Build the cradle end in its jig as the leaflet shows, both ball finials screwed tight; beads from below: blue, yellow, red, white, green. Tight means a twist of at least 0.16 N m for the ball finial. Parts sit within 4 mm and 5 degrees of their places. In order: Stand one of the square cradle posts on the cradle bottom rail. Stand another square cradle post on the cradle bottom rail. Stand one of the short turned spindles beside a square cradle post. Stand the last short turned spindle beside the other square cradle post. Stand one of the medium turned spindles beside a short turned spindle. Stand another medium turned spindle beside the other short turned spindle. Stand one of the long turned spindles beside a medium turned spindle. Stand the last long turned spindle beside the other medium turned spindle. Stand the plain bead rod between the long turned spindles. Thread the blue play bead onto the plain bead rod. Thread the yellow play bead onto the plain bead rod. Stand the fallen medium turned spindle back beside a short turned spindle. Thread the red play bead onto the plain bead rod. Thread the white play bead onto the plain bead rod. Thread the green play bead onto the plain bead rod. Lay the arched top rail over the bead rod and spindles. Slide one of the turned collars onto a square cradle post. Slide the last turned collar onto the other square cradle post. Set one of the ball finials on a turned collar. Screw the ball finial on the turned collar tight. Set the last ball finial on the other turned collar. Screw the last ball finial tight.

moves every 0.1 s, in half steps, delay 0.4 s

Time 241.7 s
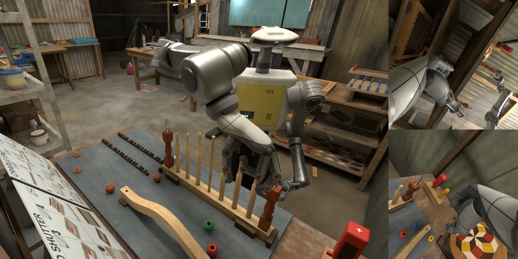C530 R530577331492597479593500464046t514520634i526582635m507582635r489544571e482535430 L608691444439423480538450578104t509510633i525388635m506387635r489387631e664662540

Rt499495501i498506502m499493497
Rt498486501i496517502m498477483
Rt496477500i494523500m499467462
Rt497477498i494519498m501476455
Rt497484498i494513497m501490466
Rm501497487
Rm500499494
Rm500500497
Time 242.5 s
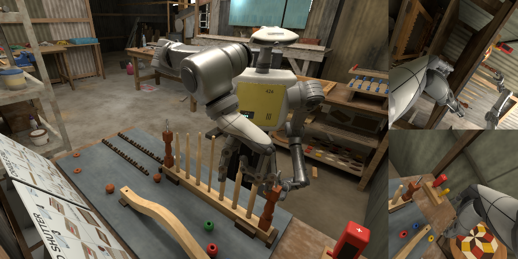C530 R530577331492597479593500464064t510498634i520606636m506549597r489544571e482535430 L608691444439423480538450578104t509510633i525388635m506387635r489387631e664662540

hold
R501502503t501504501i500494501
R501514503t501508501i500490501
R499534502t501510501i500488501
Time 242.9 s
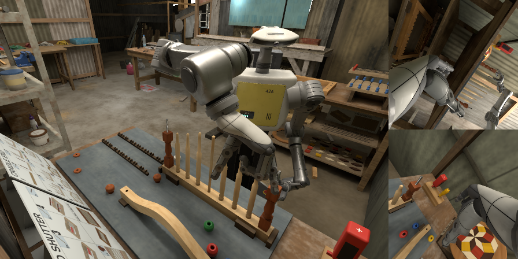C530 R530577331492597479593500464073t509490633i516612634m506547581r489544571e482535430 L608691444439423480538450578104t509510633i525388635m506387635r489387631e664662540

R498564499t502510500i500490500
R498590499t501509500i500490500e484534492
R498602499t501509500i500490500e485538490
R500606500t502509500i500489500e486544489
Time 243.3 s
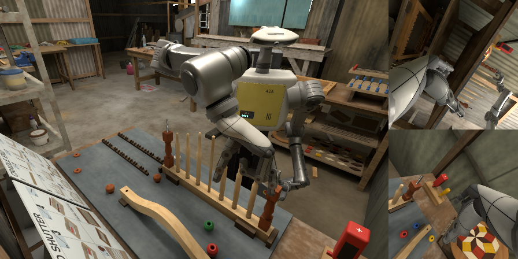C530 R530581331492597479593500464060t510498634i516602635m506547580r489544571e481537430 L608691444439423480538450578104t509510633i525388635m506387635r489387631e664662540

R500606500t502510500i500495500e490546486
R500608500t501509500i500495500e492550486
R498608499t499499500e497548486
R498606499t500502499i501492499m500500498r500500499
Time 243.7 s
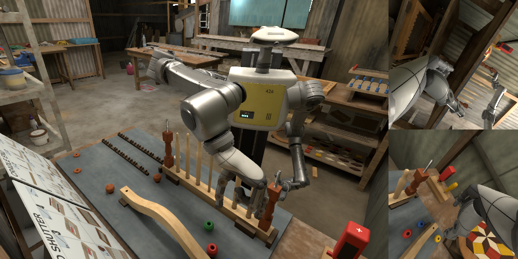C530 R530602331492597479593500464042t512509634i516588635m506547580r489544571e478545428 L608691444439423480538450578104t509510633i525388635m506387635r489387631e664662540

R498596499t500499500i500498500m501500500r500500501
R499586502t501502500m500500501r500500501
R499560502t501503500m500500501
R499534502t500504500i500496500r500500499e506514494
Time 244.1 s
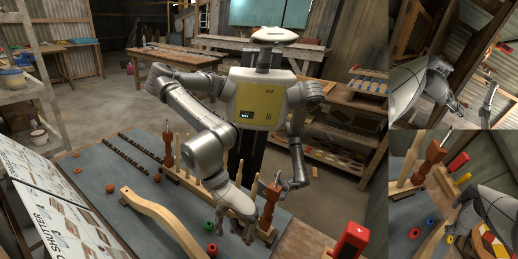C530 R530626330492598480593500464034t513515634i516582635m506547580r489544571e477555425 L608691444439423480538450578104t509510633i525388635m506387635r489387631e664662540

R501512503t500501500i500501500r500499500e505504496
Rt500501500i500499500
Ri500502500
R500498500r500501500
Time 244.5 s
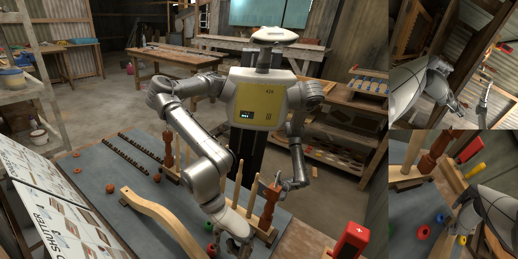C530 R529641330492597479593500464030t513518634i516581635m507547580r489544571e477563423 L608691444439423480538450578104t509510633i525388635m506387635r489387631e664662540

hold
hold
R501498503
R501504503
R501512503
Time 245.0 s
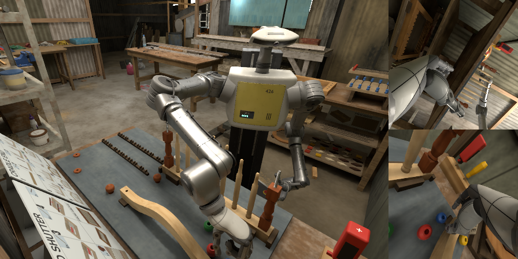C530 R529641330492597479593500464029t513519634i516582635m507547580r489543571e477563423 L608691444439423480538450578104t509510633i525388635m506387635r489387631e664662540

R501522503
R499530502
R499532502
R501530503
R500524504
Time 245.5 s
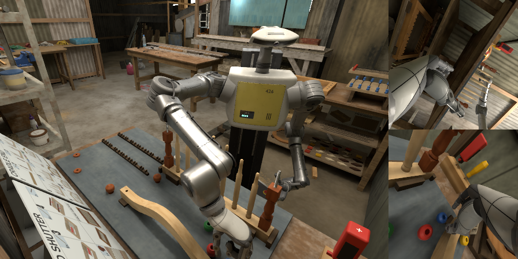C530 R530643330492597479593500464029t513519634i516582635m507547580r489544571e477565422 L608691444439423480538450578104t509510633i525388635m506387635r489387631e664662540

R499516502
hold
R501502503
Rt500502500i500498500
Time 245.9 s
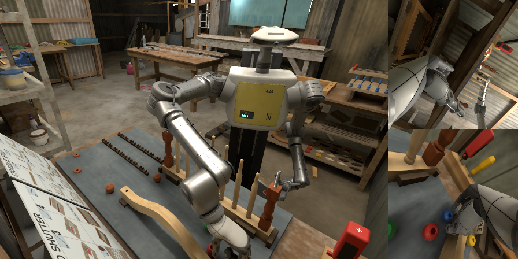C530 R529651330492598479593500464029t513519634i516582635m507547580r489544571e477569422 L608691444439423480538450578104t509510633i525388635m506387635r489387631e664662540

R501498503t501505500i500495500
hold
Rt501504500i500495500
Rt501503500i500495500
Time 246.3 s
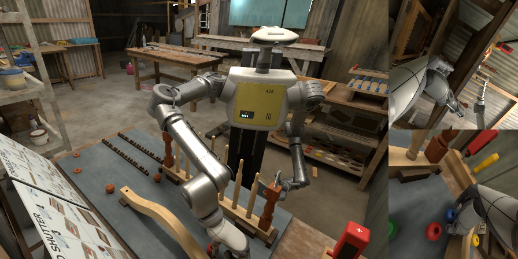C530 R529653330492597479593500464029t513519634i516582635m507547580r489544571e477570421 L608691444439423480538450578104t509510633i525388635m506387635r489387631e664662540

Rt501503500i500495500
Rt501503500i500495500
Rt501504500i500495500
Rt500499500i500499500
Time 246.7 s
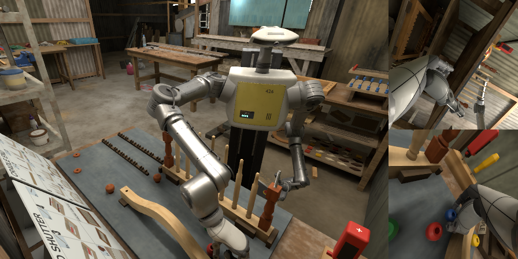C530 R529652330492597479593500464021t514524634i517576636m507547580r489544571e477570421 L608691444439423480538450578104t509510633i525388635m506387635r489387631e664662540

Rt500504499i500495498m500500499r500500499
Rt501509498i501490497m500500497r500500497
Rt501514497i501488497m500500496r500500497
Rt501513497r500500497
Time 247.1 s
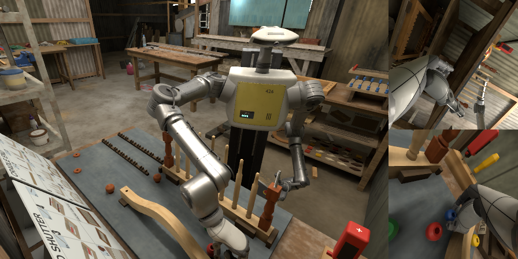C530 R529652330492597479593500464017t515526634i517572636m507547580r489544571e477570421 L608691444439423480538450578104t509510633i525388635m506387635r489387631e664662540

R502492501t501513497m500500497r500500497e506492499
R502482501t501513497i502488497m500500497r500500497
R501468503t501512498m500500497r500500497
R499456506t501512498m500500497r500501497
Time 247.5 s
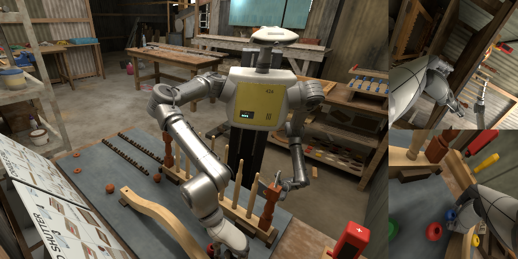C530 R529652330492597479593500464016t515527634i516570635m507547577r489544569e477570421 L608691444439423480538450578104t509510633i525388635m506387635r489387631e664662540

R494436510500502500500t500512497m500500497r500501497
R490420515500506500500t500513497m500500497r500501497e488444519
R489404521500506500500t500513497m500500497e486432526
R489394526500506500500t500512497m500501497r500501498e484430533
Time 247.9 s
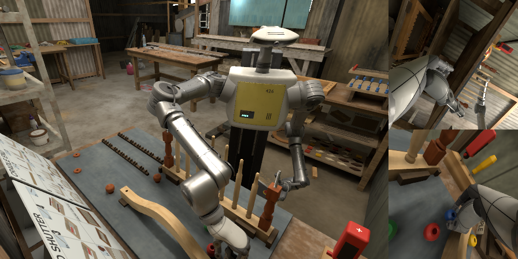C530 R529648330492597479593500464015t515527634i517571635m507547573r489544565e476566422 L608691444439423480538450578104t509510633i525388635m506387635r489387631e664662540

R486392526500506500500t500512497
R486392526502506501500t500512497m500501499r500501499
R487394525502506501500t500512497e490444534
R487394525500508500500t500512497e492444535
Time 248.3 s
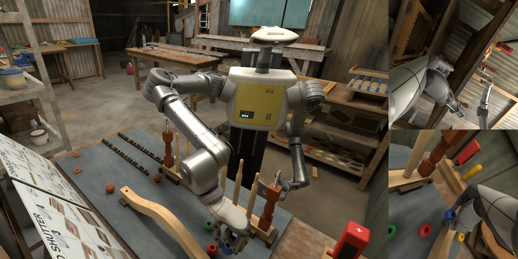C530 R527630333491597479592500460015t515528634i517571635m507547569r489545561e473551429 L608691444439423480538450578104t509510633i525388635m506387635r489387631e664662540

R486392526500508500500t500512497e492450535
R486394526502506501500t500512497e496456533
R486402526502506501500t500512497e497460531
R486416526t500512497e495466530
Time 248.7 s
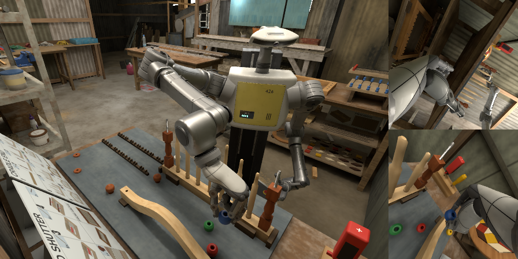C530 R524606339490597479590500456016t515528634i517570635m507548568r489546560e470538437 L608691444439423480538450578104t509510633i525388635m506387635r489387631e664662540

R487444528501504498500t500512497
R486474526t500512497
R487492520t500512497
R492500514t500512497
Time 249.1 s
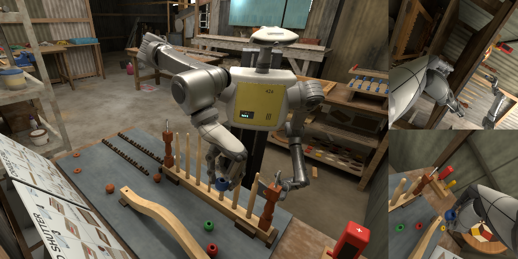C530 R521584344488597480587500451016t515528634i517570635m507548568r489546560e468529445 L608691444439423480538450578104t509510633i525388635m506387635r489387631e664662540

Rt500512497
Rt500512497
R501498503t500512497
Rt500512497
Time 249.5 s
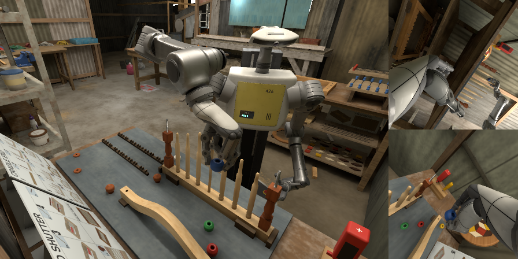C530 R518579349489597480587500450016t515528634i517570635m507548568r489546560e465528449 L608691444439423480538450578104t509510633i525388635m506387635r489387631e664662540

Rt500512497
Rt500512497
Rt500512497 B496499500
Rt500512497 B486498500
Rt500512497 B472496501
Rt500512497 B458494501
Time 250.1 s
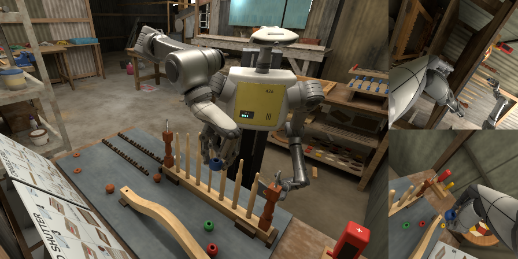C530 R517579350489597481587500450016t515528634i517570635m507548568r489546560e465528449 L608691444439423480538450578104t509510633i525388635m506387635r489387631e664662540

Rt500512497 B449492500
Rt500512497 B445491500
Rt500512497 B445491501
Rt500512497 B450493501
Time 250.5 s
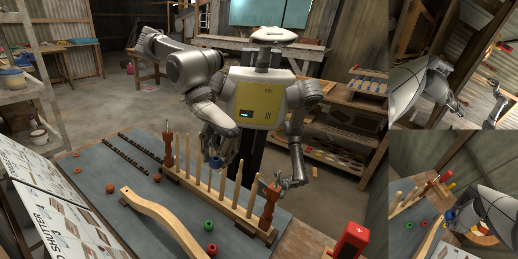C530 R518580357489598481587500450016t515528634i517570635m507548568r489546560e465527461 L609691453439423480538450578104t509510633i525388635m506387635r489387631e664662552

Rt500512497 B460494500
Rt500512497 B472496500
Rt500512497 B487498501
Rt500512497
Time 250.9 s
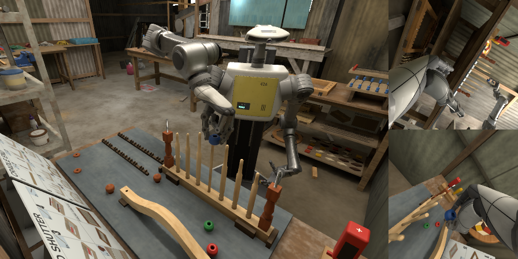C530 R519579383489597480587500450016t515528634i517570635m507548568r489546560e467528484 L610691478439423480538450578104t509510633i525388635m506387635r489387631e665662576

Rt500512497
Rt500512497
Rt500512497
Rt500512497
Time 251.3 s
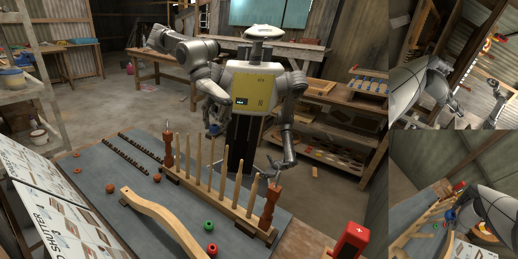C530 R520579393489597480587500450016t515528634i517570635m507548568r489546560e467528491 L610691488439423480537450578104t509510633i525388635m506387635r489387631e666662583

Rt500512497
Rt500512497
Rt500512497
Rt500512497
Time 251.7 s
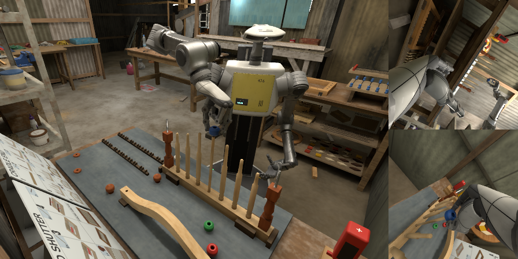C530 R520579392489597480587500450016t515528634i517570635m507548568r489546560e467528492 L610691487439423480538450578104t509510633i525388635m506387635r489387631e666662583

Rt500512497
Rt500512497
Rt500512497
Rt500512497
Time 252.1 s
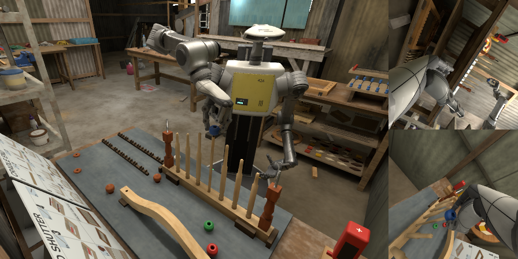C530 R520579392489597480587500450016t515528634i517570635m507548568r489546560e467528491 L610691487439423480538450578104t509510633i525388635m506387635r489387631e666662583

Rt500512497
Rt499511497i501489497
R500500500t499509498i501491498
R498502499t499508498i501493498
R498506499t499507499i501494499
R500512500t499506499m500500501r500500501
R500520500497500501500t499505499i501495499
R501524503495500504500t499505499m500500502r500499502
R501522506489500507500t499505499
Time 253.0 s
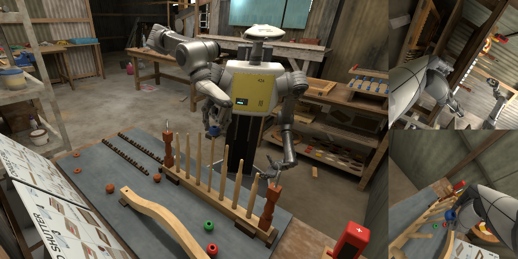C530 R520580391489597481587500450016t515527634i517571635m507548568r489546560e467528491 L610691487439423480538450578104t509510633i525388635m506387635r489387631e666662583

R503516507478500512500t499505499m500500502r500499502
R505512508472500515500t499505499i500496499e499472528
R505510508468500518500t499505499m500499502
R502512508467500519500t499505499
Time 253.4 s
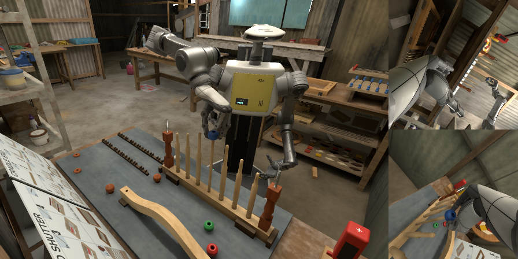C530 R520585391487597478587500450017t515527634i517571636m507548569r489546562e466529492 L610691487439423480538450578104t509510633i525388635m506387635r489387631e666662583

R504514509468500518500t499505499r500500501
R506516509468498518500t499505499
R505516508468498518500t499505499
R501514506465500518500t499505499
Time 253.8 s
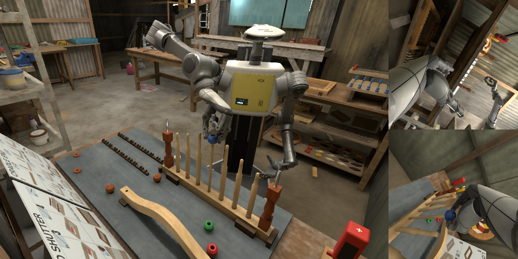C530 R519588391475587458587500450016t515527634i517571636m507548571r489545563e466523498 L611691487439423480538450578104t509510633i525388635m506387635r489387631e666662583

R501512503465500518500t499505499
R501518503469500516500t499505499
R501530503474500515500t499505499
R499548502482500510500t499504499
